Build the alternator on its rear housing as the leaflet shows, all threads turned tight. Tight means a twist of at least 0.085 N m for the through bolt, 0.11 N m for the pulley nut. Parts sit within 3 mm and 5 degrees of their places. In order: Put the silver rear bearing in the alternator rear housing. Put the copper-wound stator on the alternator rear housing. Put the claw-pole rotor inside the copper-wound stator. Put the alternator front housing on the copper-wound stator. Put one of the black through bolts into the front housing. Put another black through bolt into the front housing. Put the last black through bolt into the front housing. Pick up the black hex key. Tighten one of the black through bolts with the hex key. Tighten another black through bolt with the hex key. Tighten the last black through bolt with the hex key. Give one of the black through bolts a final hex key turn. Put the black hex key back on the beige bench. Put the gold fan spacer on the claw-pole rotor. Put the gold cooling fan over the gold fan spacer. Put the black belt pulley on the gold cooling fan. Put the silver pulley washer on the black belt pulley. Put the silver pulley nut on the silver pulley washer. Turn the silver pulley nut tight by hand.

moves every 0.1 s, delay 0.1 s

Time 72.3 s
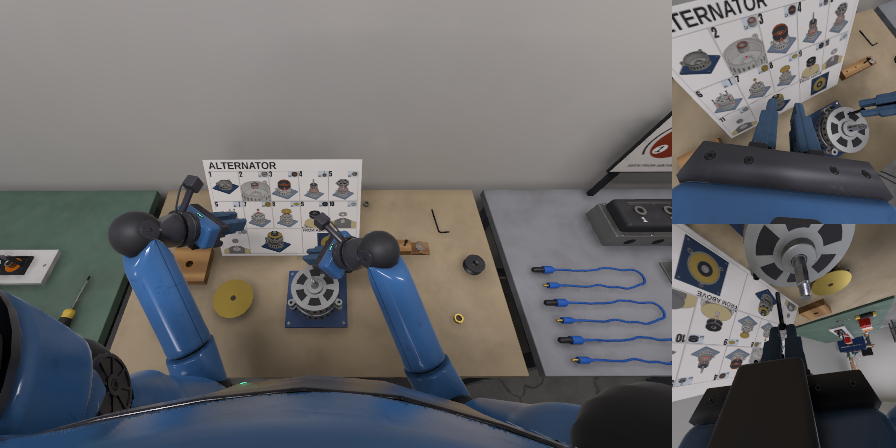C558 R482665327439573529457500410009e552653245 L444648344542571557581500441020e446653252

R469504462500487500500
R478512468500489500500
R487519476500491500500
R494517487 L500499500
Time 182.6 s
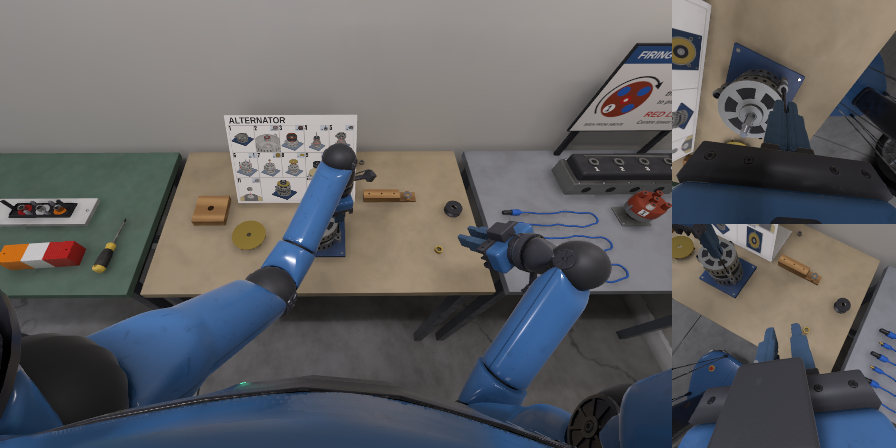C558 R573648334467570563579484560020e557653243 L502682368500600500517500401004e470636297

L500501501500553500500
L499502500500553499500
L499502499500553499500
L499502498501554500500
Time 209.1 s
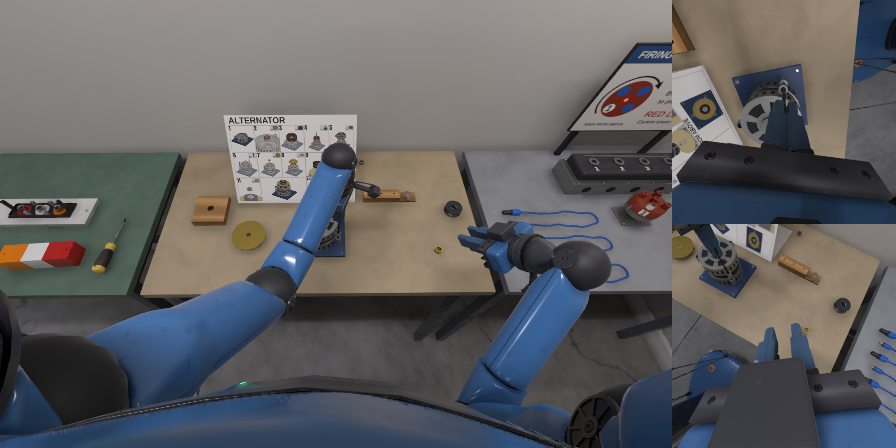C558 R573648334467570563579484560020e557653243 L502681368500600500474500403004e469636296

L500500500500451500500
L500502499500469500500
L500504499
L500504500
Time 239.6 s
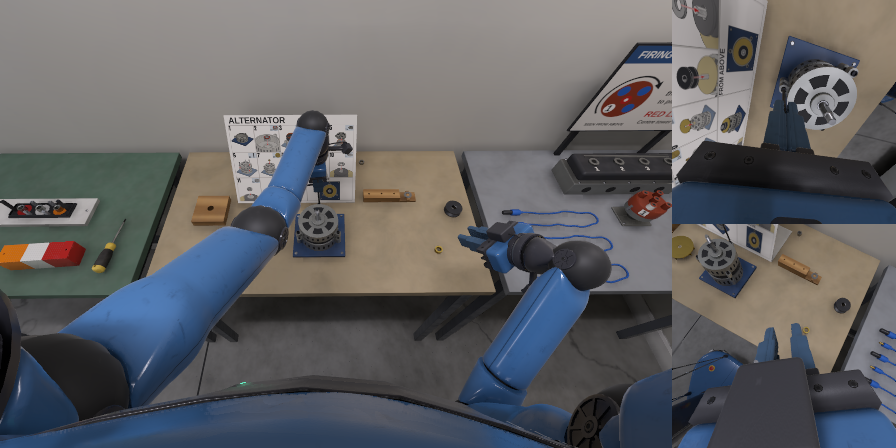C558 R573648334467570563579484560020e557653243 L486681395500600500531500405004e466617318

L500502500500470500500
L500504500500490500500
L500504500
L500504500500501500500
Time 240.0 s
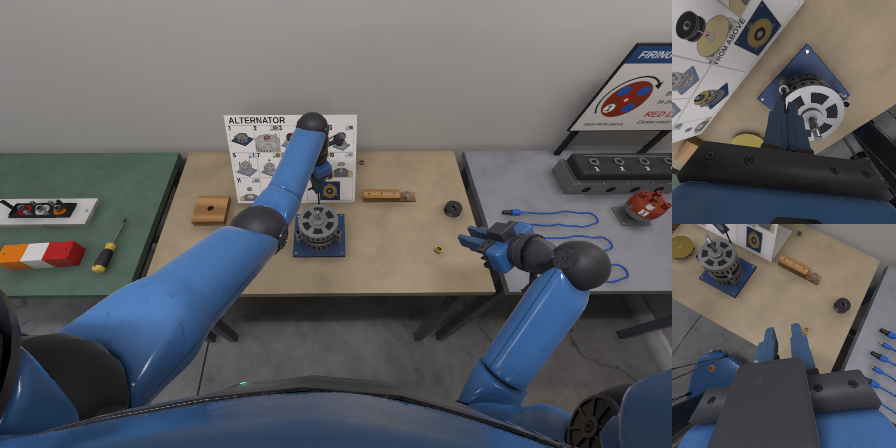C558 R573648334467570563579484560020e557653243 L486683395500600500555499417004e466617318

L500502500500508500500
L501501501500514500500
L501500501500511500500
hold
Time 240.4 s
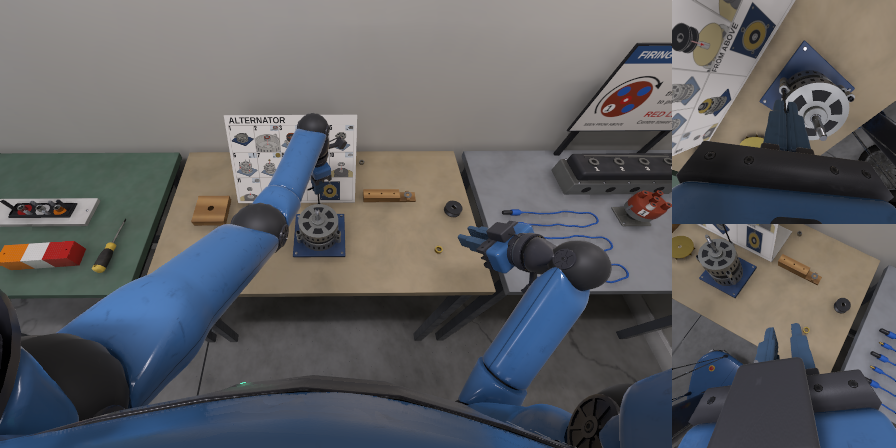C558 R573648334467570563579484560020e557653243 L486684395500600499544499410004e466616319

hold
L500500500501512499500
L499500500501523499500
L499500500500526500500
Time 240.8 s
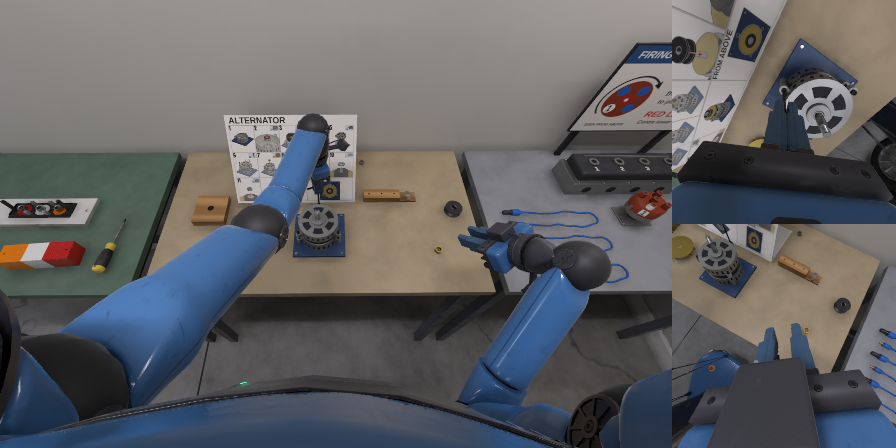C558 R573648334467570563579484560020e557653243 L486683395500600500532500405004e466616318

L499500499500527500500
L500500498500527500500
L500500498500525500500
L500500498499517500500
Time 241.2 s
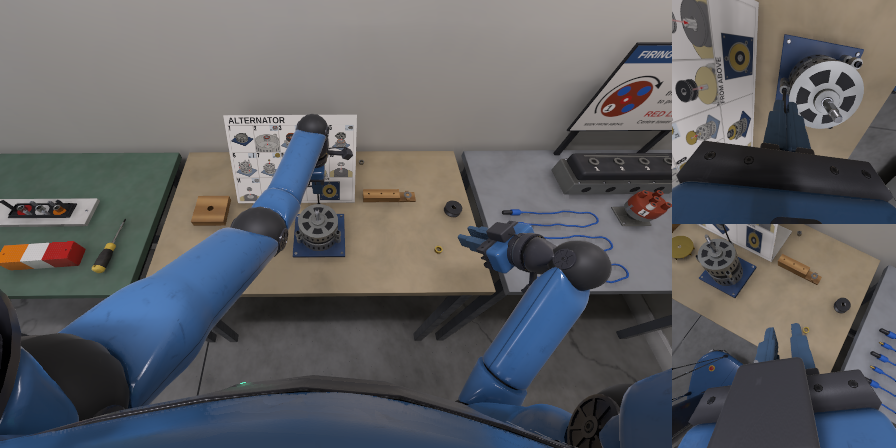C558 R573648334467570563579484560020e557653243 L486683394500600500494500400004e466617317

hold
L500500499499503500500
L500500500500501500500
hold
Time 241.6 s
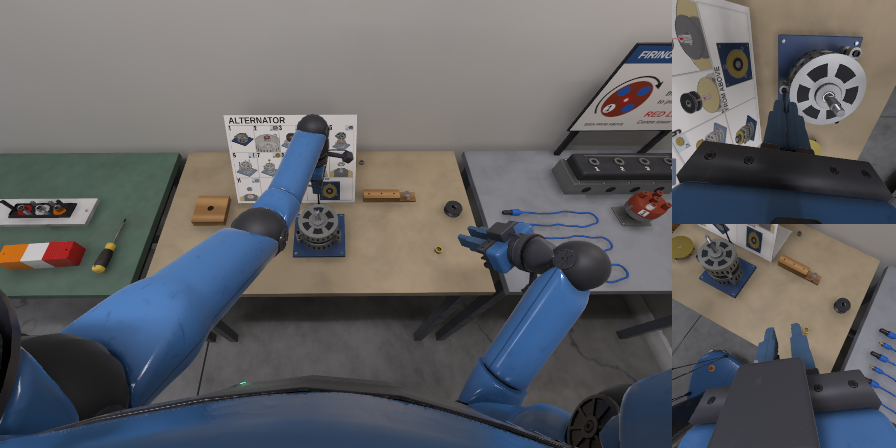C558 R573648334467570563579484560020e557653243 L486684395500600501485501401005e466617317

hold
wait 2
L500500499500500500500
L500500499500492500500
R498500501500500500504 L500498500499486500500
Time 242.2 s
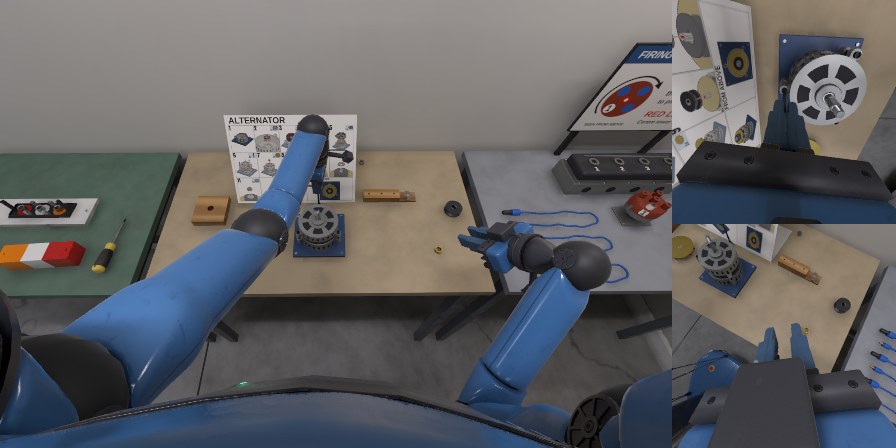C558 R573648334467570563579484560020e557653243 L486683394500600501488501401004e466618317

R490501505501499498500 L500489500499489499500
R481503511502499495500 L501479500500494498500
R470504517504498492500 L502472498499494494500
R462505522505497491500 L505467496498491490500
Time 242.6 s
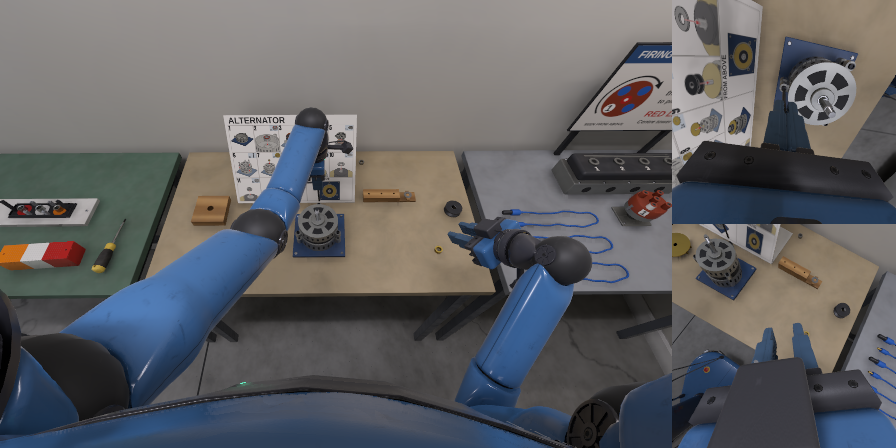C558 R565649339470570564576477561024e555653241 L487675394504600500505500400004e464619317

R458506524505497490500 L508465495497489488500
R458506525505498489500 L510465493497489488500
R458506525506498490500 L513466491497489487500
R458506525506497490500 L517468488497489487500
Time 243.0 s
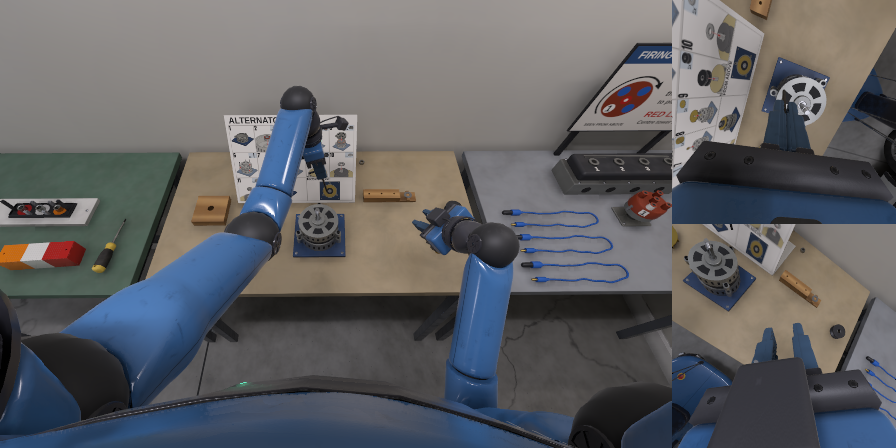C558 R549652349478570568570462561024e555653241 L491662392521598499519495402004e463620316

R459505525505497490500 L520471486497489488500
R461505523505497491500 L522474484498489488500
R469504518504498493500 L524479481498489487500
R478502513503499495500 L527484479497489487500
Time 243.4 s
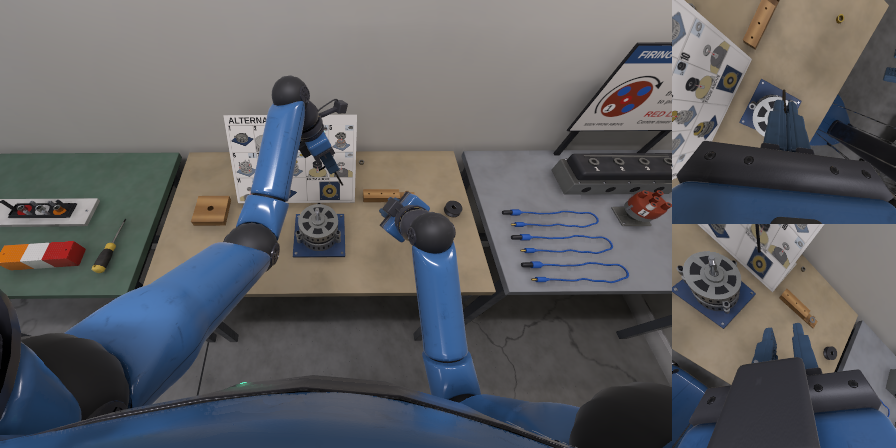C558 R531654359485567573560448561024e553653247 L500649385539592501534486407004e461624313

R488501507502499497500 L529493478496489487500
R496500502 L528503478496490487500
L523513483497490488500
R500500500500500500500 L516519489498490490500
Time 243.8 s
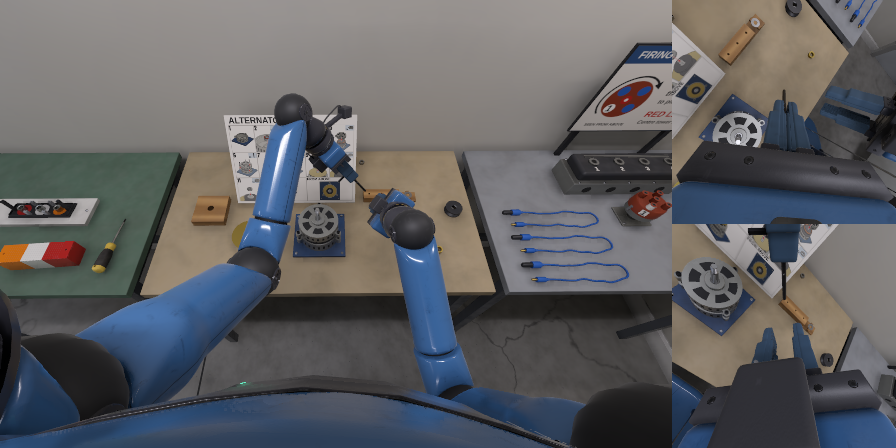C558 R526655362487566574558444560024e552653250 L512648376556583504545474415004e462632304

R500500500 L508518494498493492500
L503513498499496495500
L500507500500498497500
L500502500500499499500
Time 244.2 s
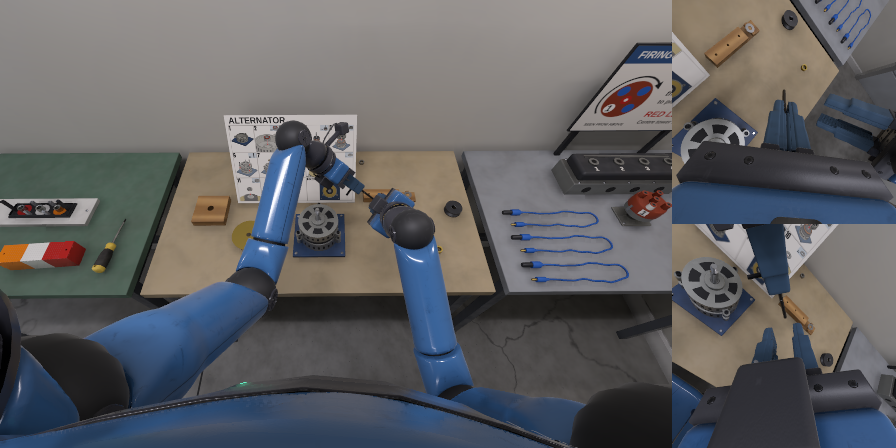C558 R526655362487566574558444560024e552653250 L515655374564576508550467420004e460638296

hold
hold
R499506507499500500500
R497512514498501499500
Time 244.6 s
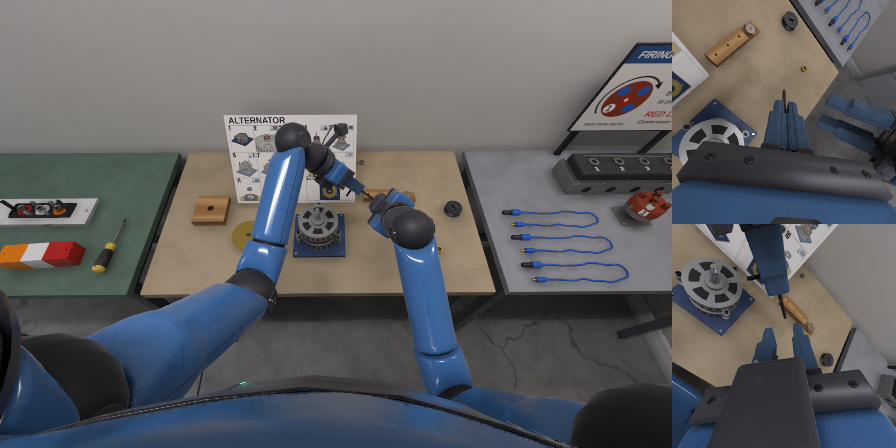C558 R526655362487566574558444560024e552653250 L515655374564577508550466420004e459638296

R497513515
R497512514
R498512513
R499511512
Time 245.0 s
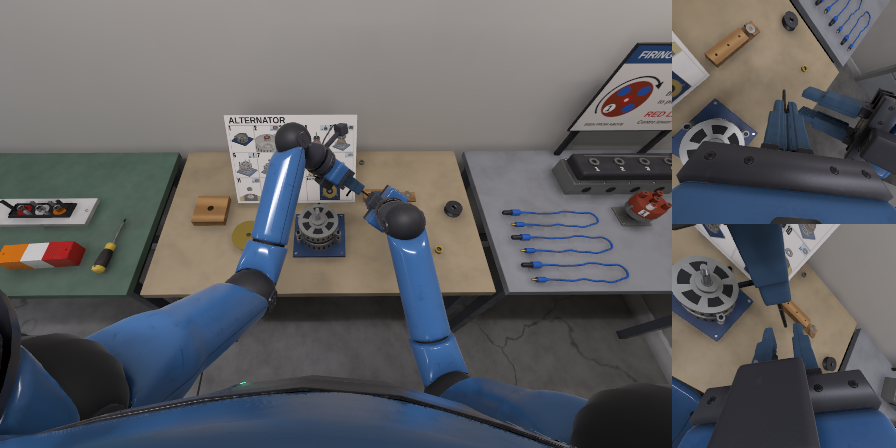C558 R525661369488568573558445560024e551652254 L515655373564577508550466420004e460638296

R499510510
R499508509
R499505505
hold
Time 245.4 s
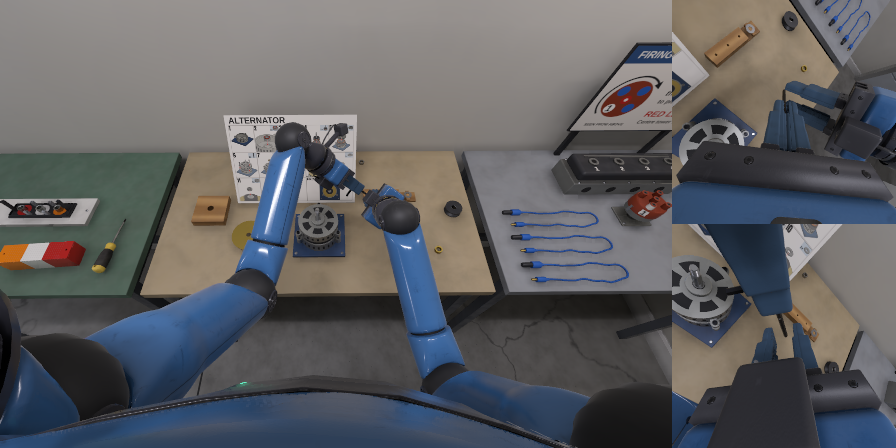C558 R524665374488567573558445560024e550651258 L515655374564577508550467420004e460638296

hold
R500499499500500500476
hold
hold
hold
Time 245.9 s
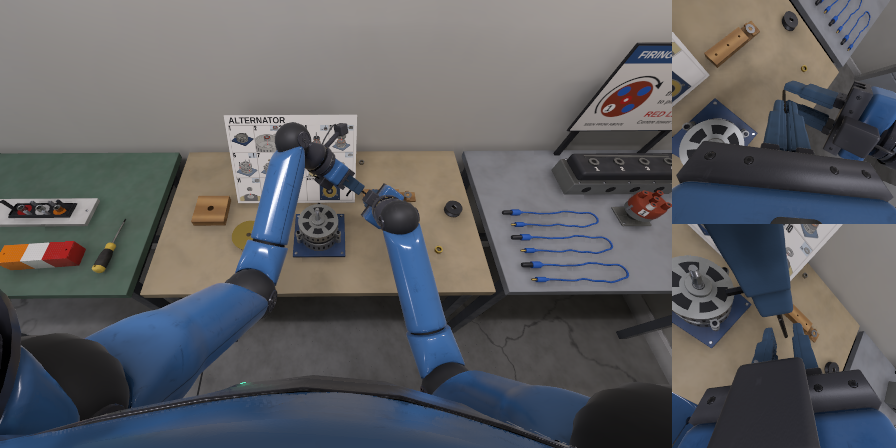C558 R524665374488567573558445560020e550651257 L515655374564577508550466420004e460638296

hold
R500500500
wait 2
L500500500501500500516
hold
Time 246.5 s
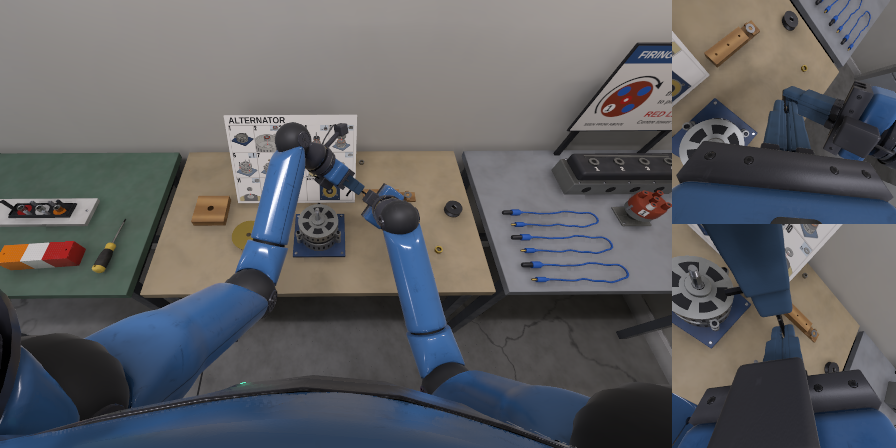C558 R524665374488567573558445560004e550651257 L515655374564577508550467420004e460638296

hold
hold
hold
hold
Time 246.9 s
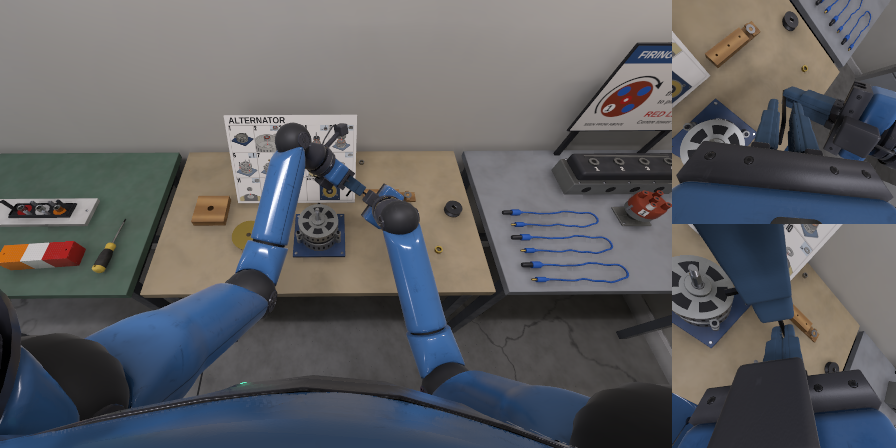C558 R524666374488568573558445560004e550651257 L515655374564577509550467420020e460638296

L497496499
L492490498
L487484498
L483479498
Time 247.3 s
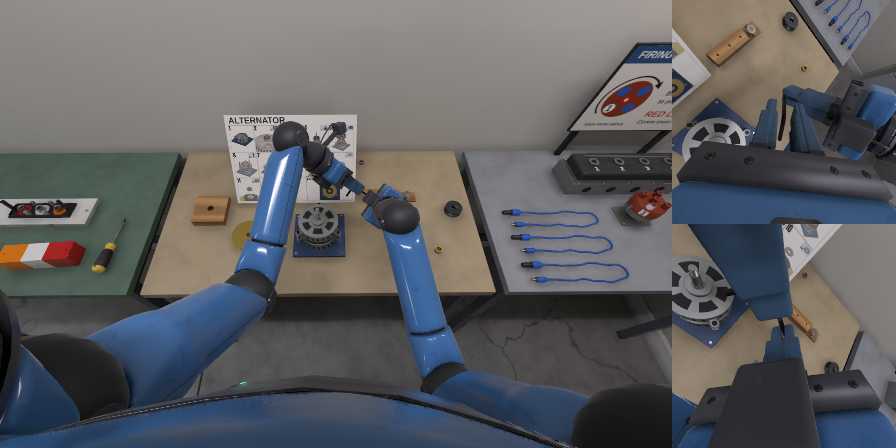C558 R524665374488567573558445560004e550651257 L514653373564577509550467420020e459638296

L482478497
L484480497
L489486498
hold
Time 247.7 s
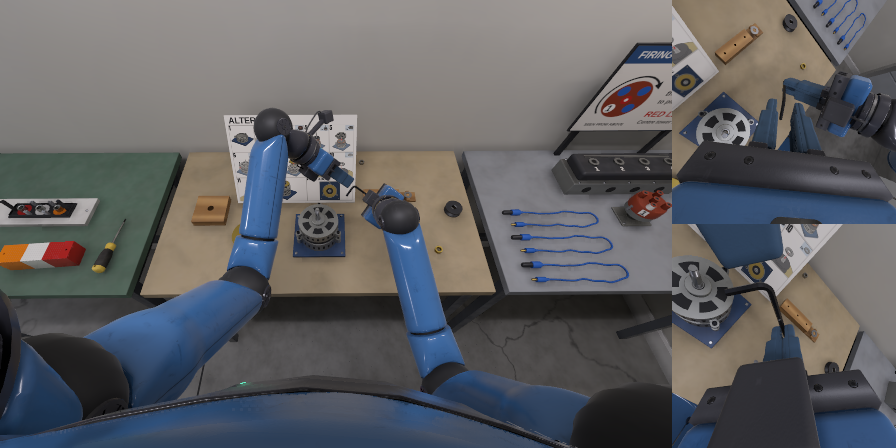C558 R524665374488567573558445560004e550651257 L506644372564577509551467420020e456637298

L500499500
hold
hold
hold
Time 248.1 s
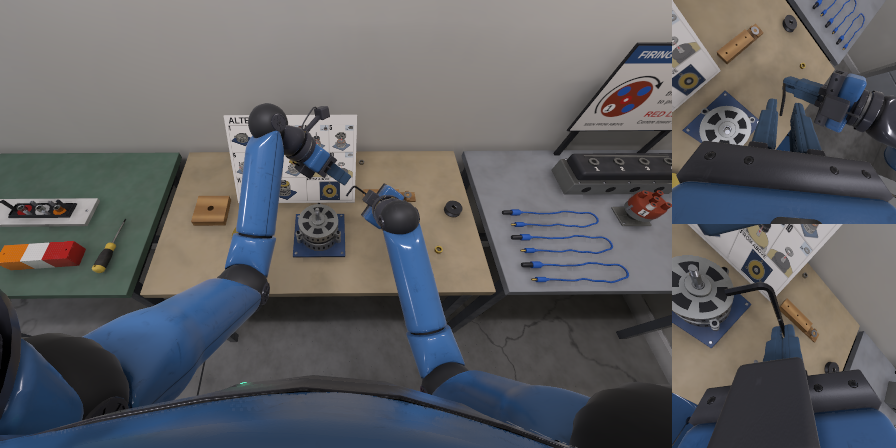C558 R524665374488567573558445560004e550651257 L505643372564577509550467420020e456637298

R500487500
R500475500
R499471500
R499474500
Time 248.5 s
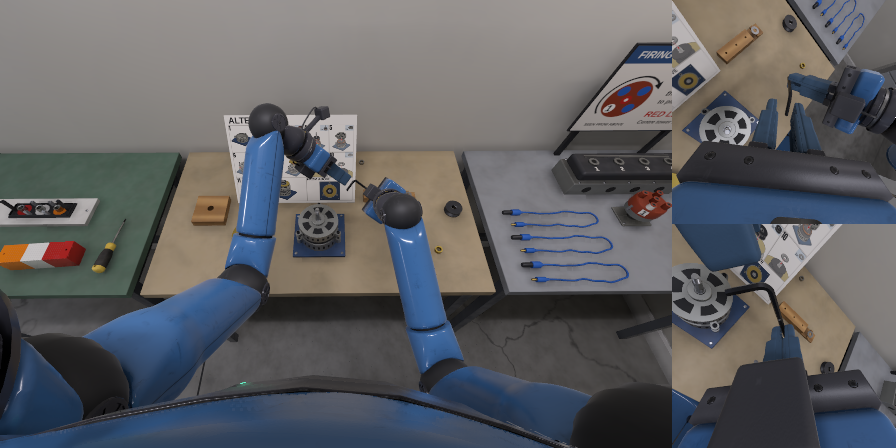C558 R524659374488567573558445560004e550651259 L505643372564577509550467420020e456637298

R500484500
hold
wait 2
B502501500
B506503500
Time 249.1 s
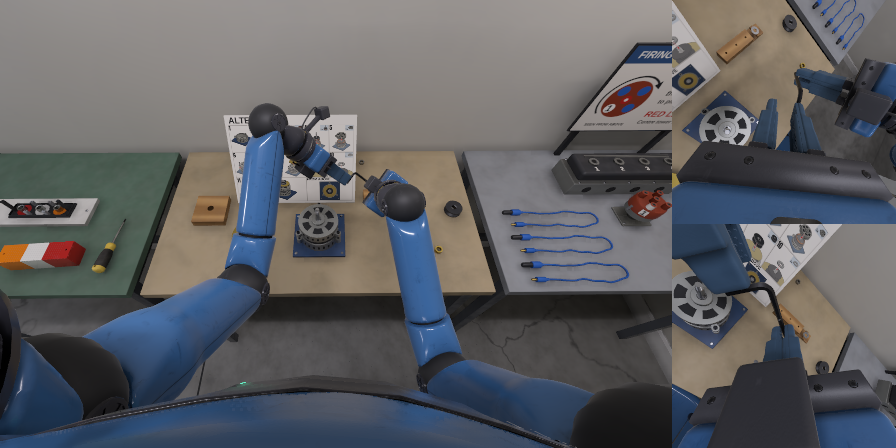C558 R524653374488567573558445560004e549650262 L505643372564577509550467420020e456637298

B511506500
B515508500
B519510500
B523512500
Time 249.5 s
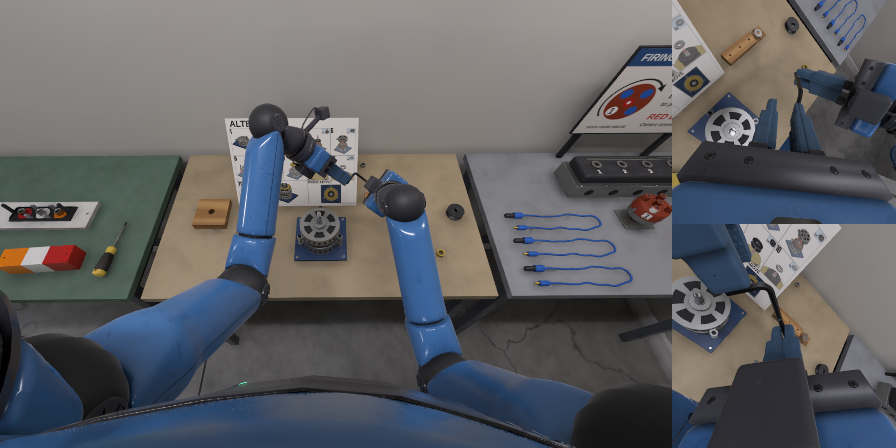C558 R524653374488567573558445560004e548650263 L505643373564577509550467420020e456637299

B526514500
B528515500
B530515500
B531516500
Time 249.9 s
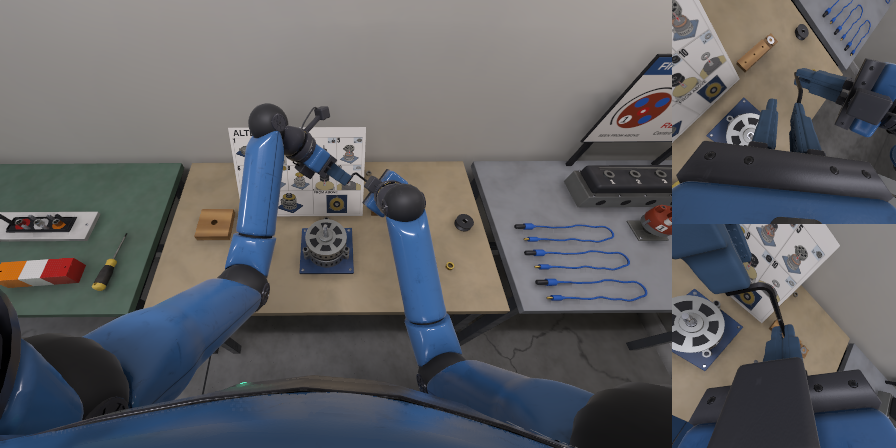C558 R524653374488567573558445560004e548650264 L505643372564577509550467420020e455637300

B532517500
B533518500
B533517500
B532517500
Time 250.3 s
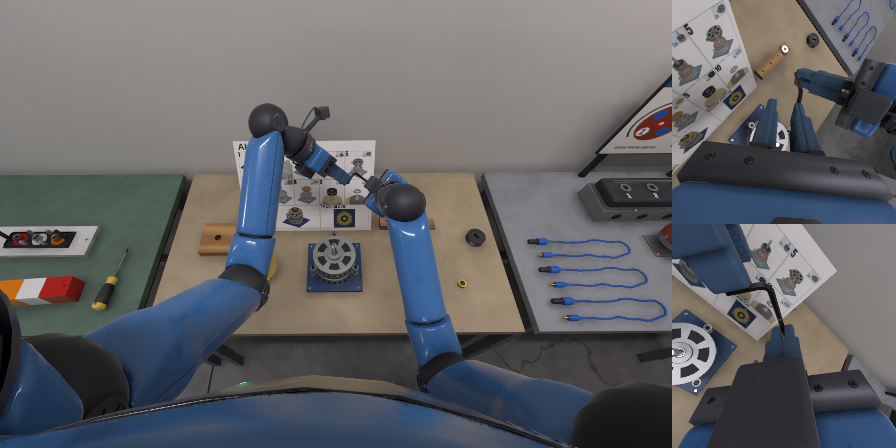C558 R524653374488567573558445560004e549650262 L505643372564577509550467420020e456637299

B531516500
B529516500
B527514500
B524513500
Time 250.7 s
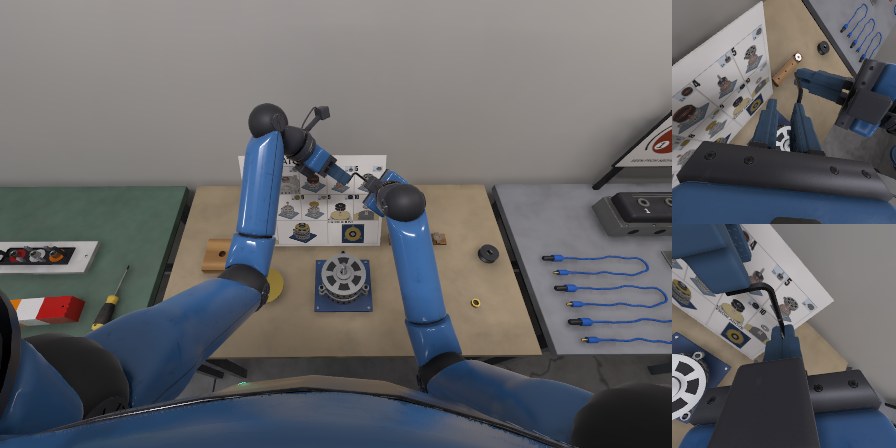C558 R524653374488568573558445560004e549650262 L505643372564577509550467420020e456637298

B521511500
B517509500
B513507500
B509505500
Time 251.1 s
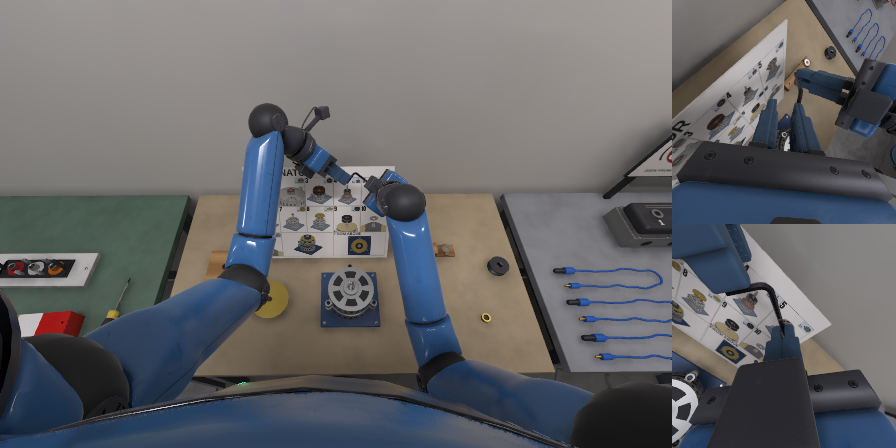C558 R524653374488568573558445560004e549650262 L505643372564577509550467420020e456637298

hold
hold
hold
hold
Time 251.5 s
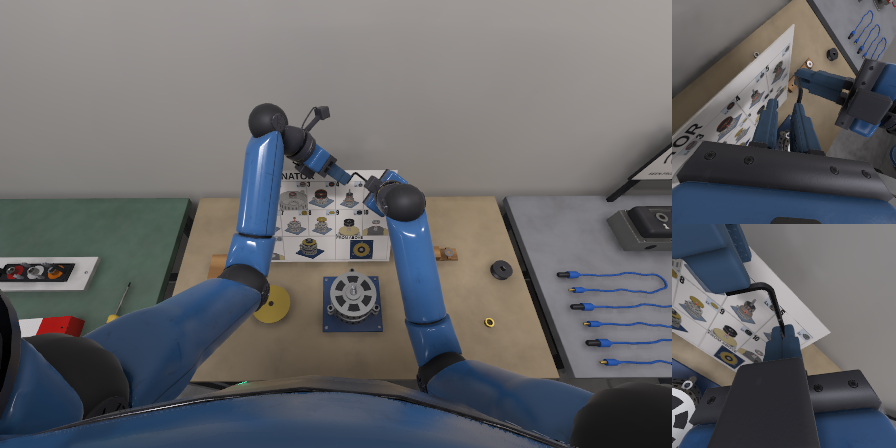C558 R524653374488568573558445560004e549650262 L505643372564577509550467420020e456637298

hold
hold
hold
hold
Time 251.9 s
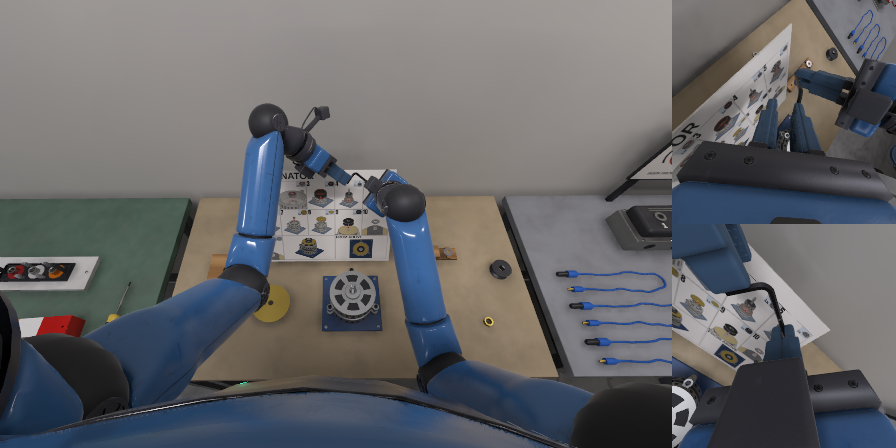C558 R524653374488567573558445560004e549650262 L505643372564577509550467420020e456637298

L500499499
hold
hold
R500502500 L500502500
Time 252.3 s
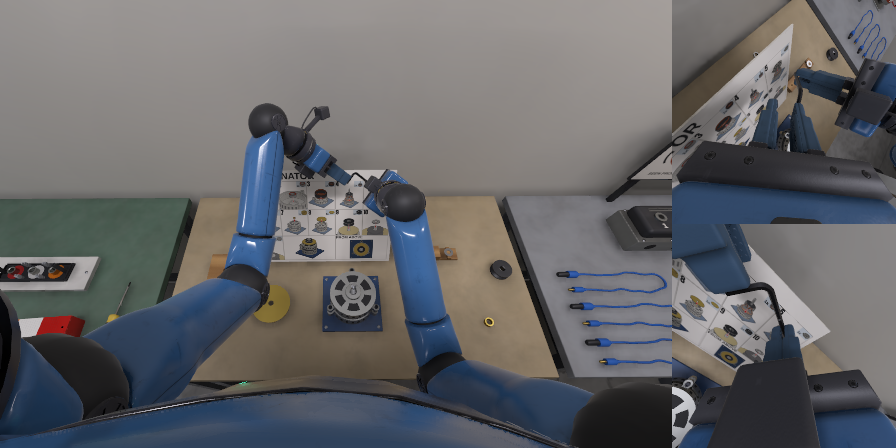C558 R524653374488567573558445560004e549650262 L505643372564577509550467420020e456637298

R500509500e500509500 L500509500e500509500
R500517500e500518500 L500517500e500518500
R500520500e500521500 L500520500e500521501
R500517500e500520501 L500517500e500519501
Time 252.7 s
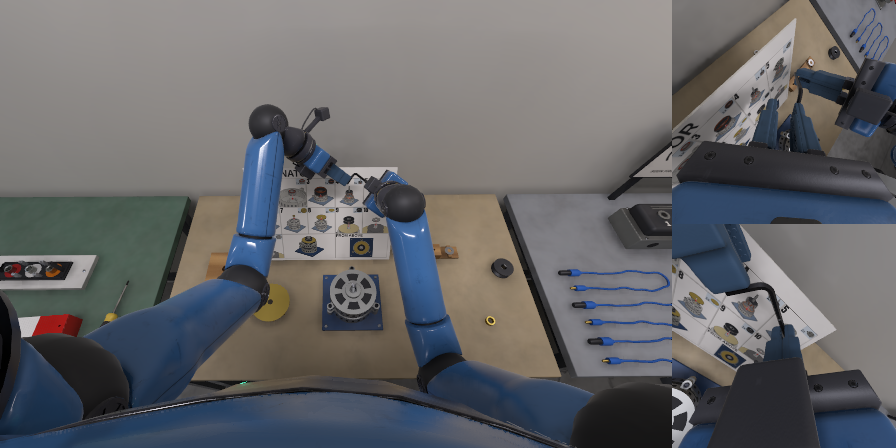C558 R524654374488568573558445560004e549650262 L505643372564577509550467420020e456637298

R500512500e500514501 L500512500e500514501
hold
L500500499
hold
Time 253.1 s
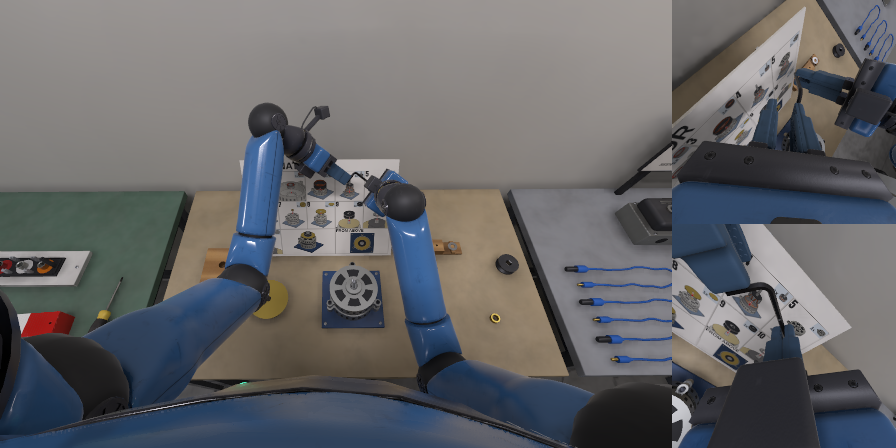C558 R524653374488567573558445560004e549650262 L505642372564577509550467420020e456637298

hold
hold
R500500500497515516500 L489501495502498501500
R500500500495531533500 L477502489504496501500
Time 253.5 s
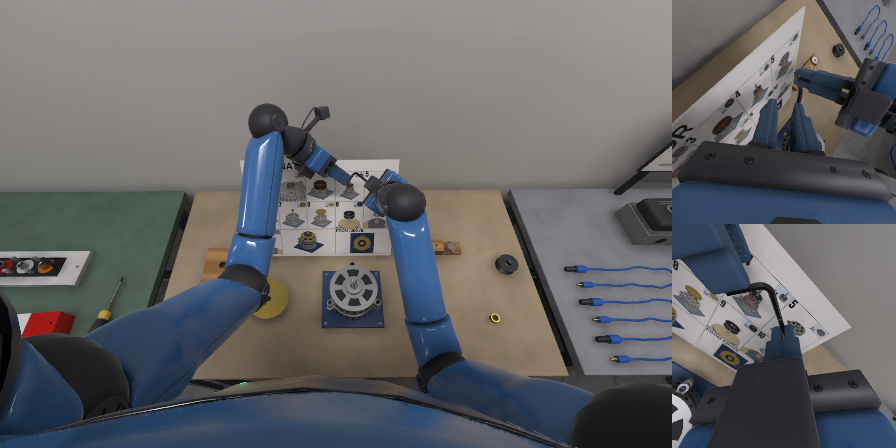C558 R524653374488567573558445560004e549650262 L505643372564577509550467420020e456637298

R499500499494535538500 L466503484506494501500
R499499498494535538500 L457503480507492502500
R500499499494536538500 L453503478508491503500
R500500500494536539500 L453504478508491503500
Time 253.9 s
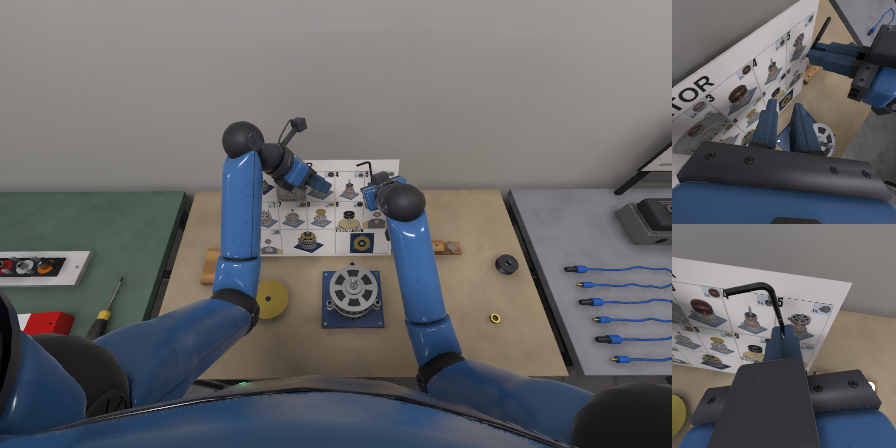C558 R524653374489568573599500515004e549650262 L488644364560577523560477423020e449646283

R500500500494535539500 L454505478508491503500
R501500500494535538500 L454504478508491503500
R501500500494536538500 L453504478507492503500
R500499500494536539500 L453504478507492502500
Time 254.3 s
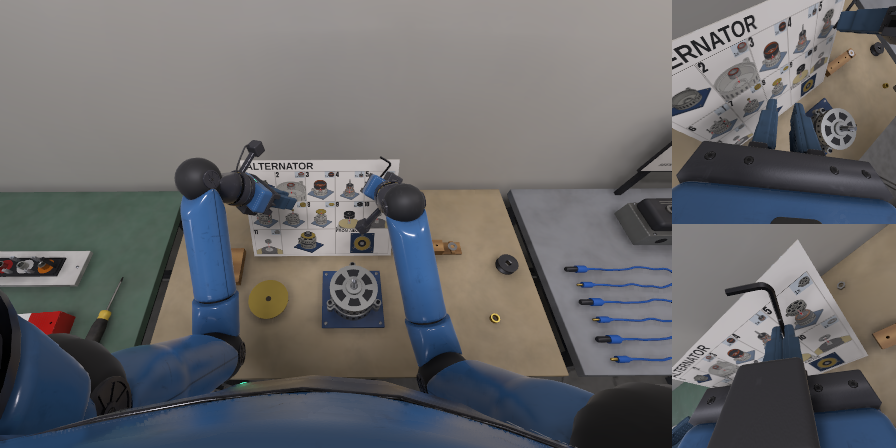C558 R524653374488568573581548468004e549650262 L470646355553575539570488429020e445650270

R499499499494535539500 L455503479508491502500
R500498499495533536500 L458503481507492503500
R503489500496524524500 L468503486505494502500
R506479502497514512500 L479502491503496501500
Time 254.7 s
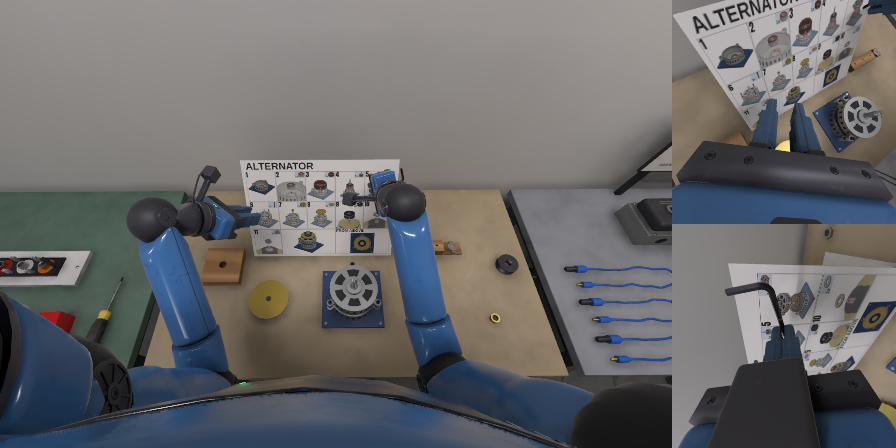C558 R525652374489567573510574433004e549650263 L448647345544571555579498439020e445653253

R513470504497511509500 L490501496502498501500
R521468506496513509500
R532479508496514510500
R541495510496514510500
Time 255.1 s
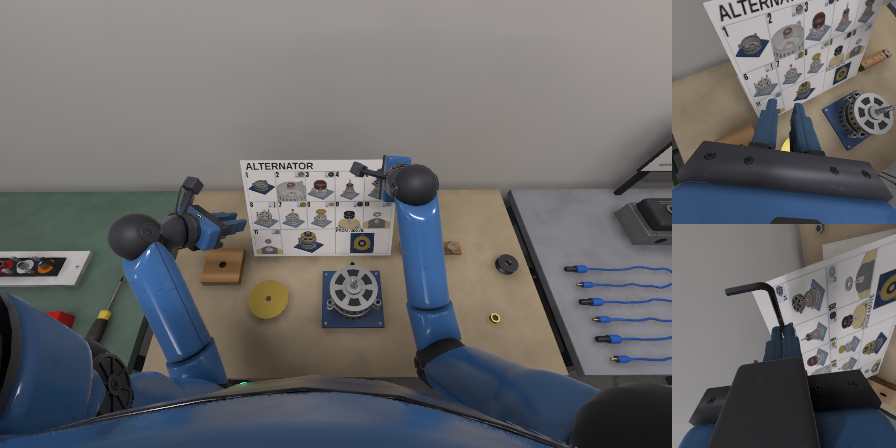C558 R530641375492569572489571430004e548648270 L444648343542570558581501441020e446653250

R544508511496514510500
R543518510496514511500
R541524509496515511500
R540527509496515510500
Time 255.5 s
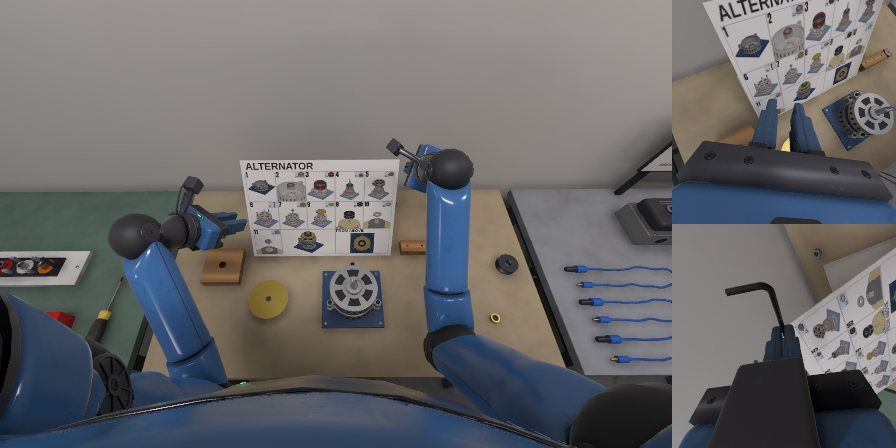C558 R549643380495573568462562431004e554646274 L444648344542570558581501441020e446653250

R538529509496514510500
R537530509496514510500
R536531508496515510500
R535532508496515510500
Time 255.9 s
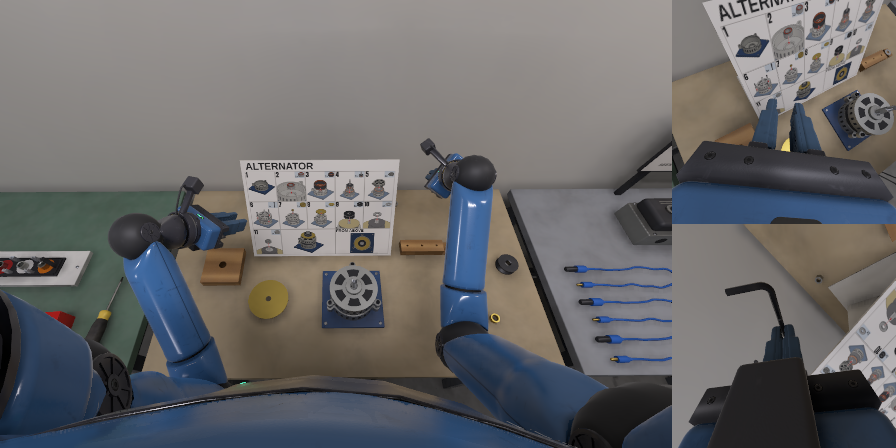C558 R566657384498577564438549439004e559646275 L444648344542570558581501441020e446653250

R535534508496514510500
R533534507496514510500
R532534507496515510500
R532535507496515510500
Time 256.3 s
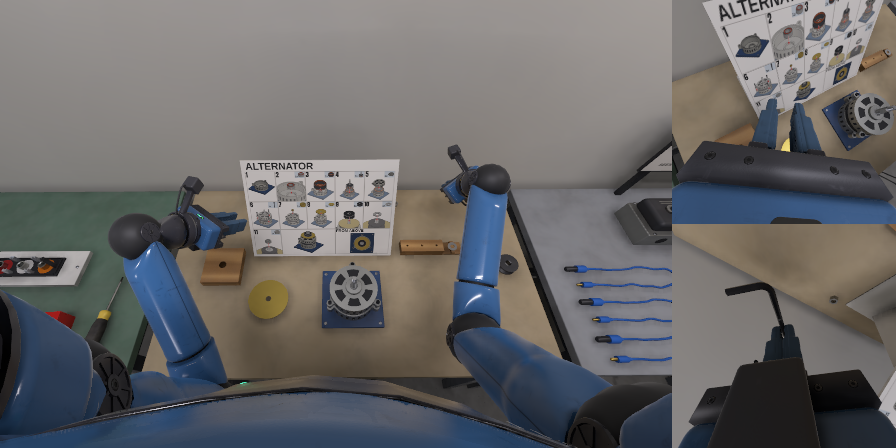C558 R582672388499581559419534452004e564644278 L444648344542570558581501441020e446653251

R532536507496514510500
R531537507496514511500
R529537506496515511500
R527538506496514510500
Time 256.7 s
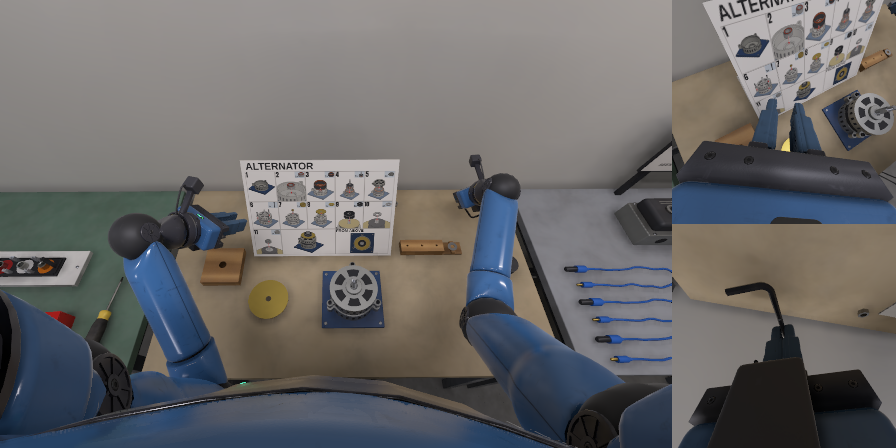C558 R596688391498584554406516470004e571640284 L444648344542570558581501441020e446653250

R522538505497513509500
R516534504497511507500
R509526502498506504500
R503517500
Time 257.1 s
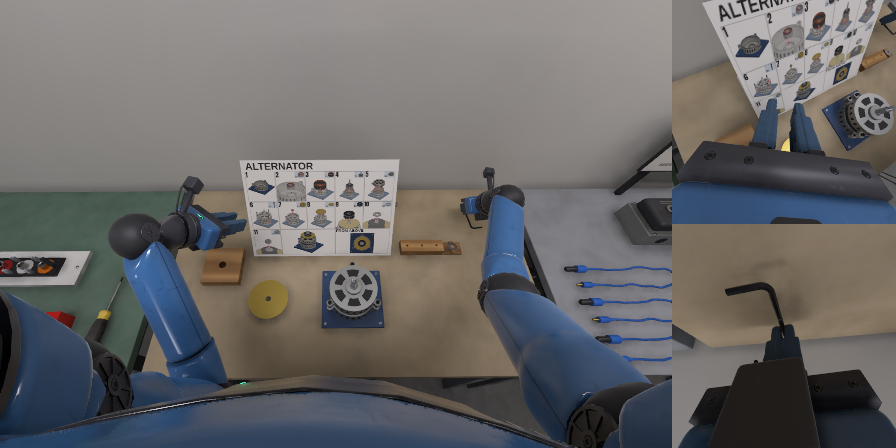C558 R606707394496587550400501490004e579629295 L444648344542570558581501441020e446653250

R500510499
R499503500
hold
hold
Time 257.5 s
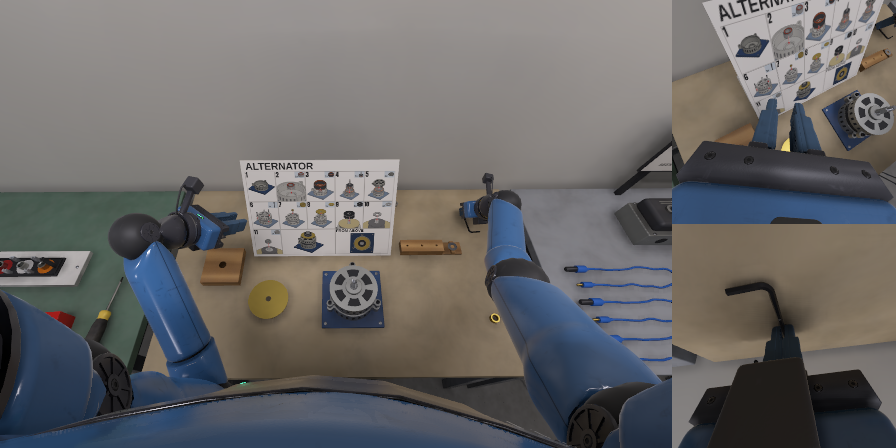C558 R607710394496587550400500491004e580628297 L444648344542570558581501441020e446653250

hold
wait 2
L499500501
hold
hold
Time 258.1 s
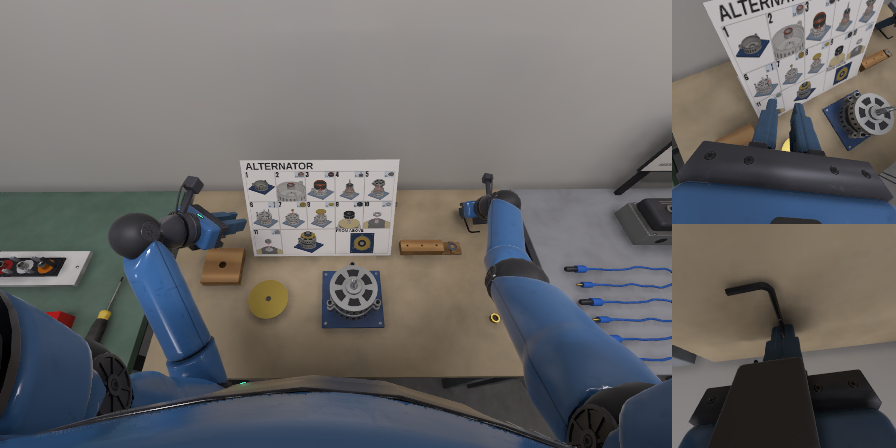C558 R607710394496587550400500491004e580628297 L444648344542570558581501441020e446653251

hold
R500500500500500500518
hold
hold
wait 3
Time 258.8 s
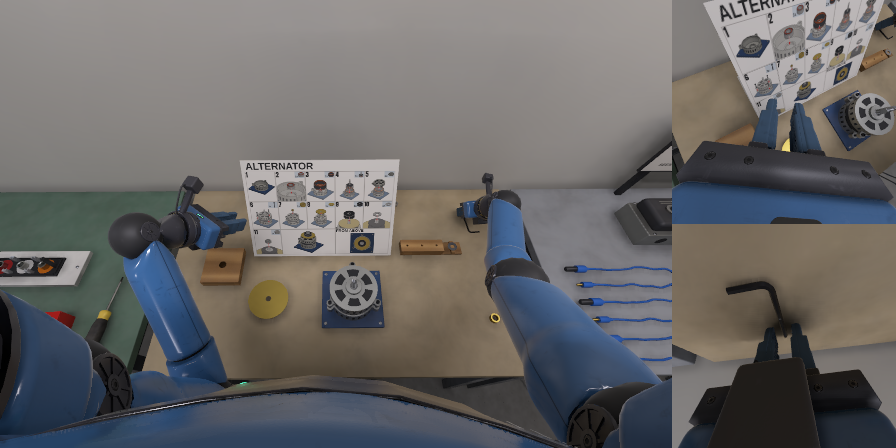C558 R607710394496587550400500491022e580628297 L444648344542570558581501441020e446653251

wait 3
R500488498
R500477495501498500522
R500473484502495501500
R500473471502493501500 L500499499
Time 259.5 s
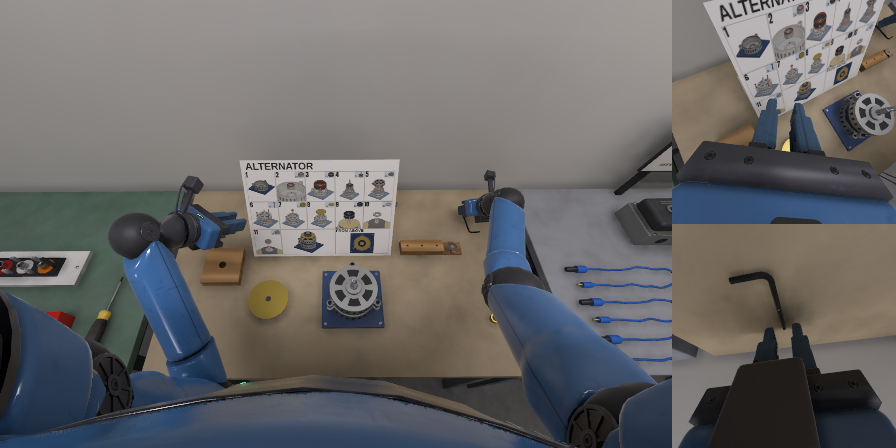C558 R607706392495587550401500489022e578632293 L444648344542570558581501441020e446653251

R500477461503491501500
R501482454503490502500
R501487450503489502500
R500491449503489502500
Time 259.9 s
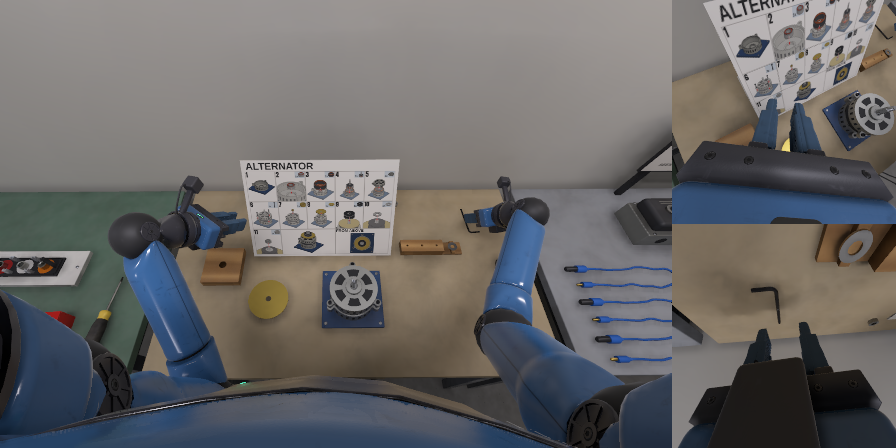C558 R607695374486584552403499475044e574645272 L444648344542570558581501441020e446653251

R500495449503490502500
R501496448503490501500
R501497448504489501500
R500499448504489502500
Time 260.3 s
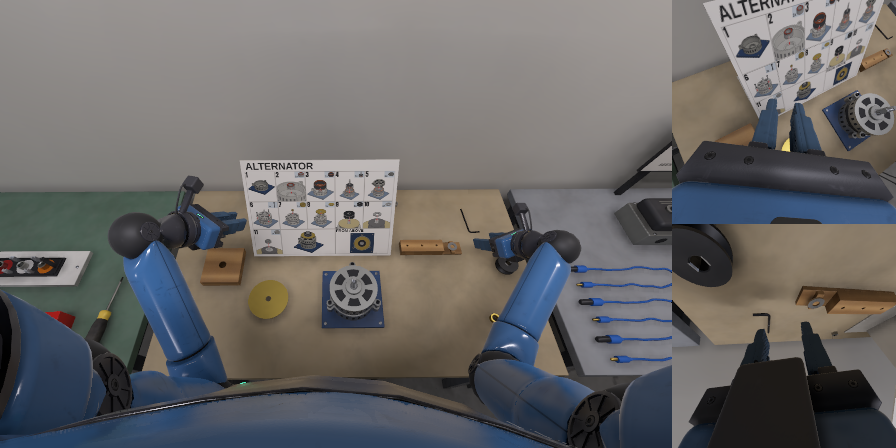C558 R607692353477582553407499462044e571649259 L444648344542570558581501441020e446653251

R500501448503489502500
R501503447502489502500
R501505448503490502500
R500507448503490502500
